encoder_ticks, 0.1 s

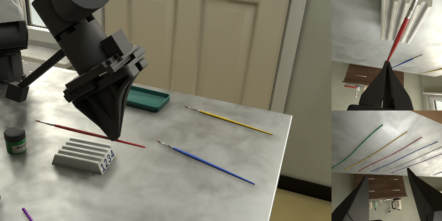R joints -16 -19 123 50 68 -37, 324 -332 123, 50 25 -83, -45 89 0, 75. L joints 39 11 110 30 111 31, 394 82 63, 59 -1 -81, 4 100 2, 2. Camera 595 -363 355, -24 85 -46, 95 29 5
1871,1833,3442,2615,2820,1623,75,2492,2169,3299,2386,3313,2398,2

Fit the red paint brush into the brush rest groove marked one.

1871,1833,3442,2615,2820,1623,75,2505,2170,3306,2386,3340,2441,0
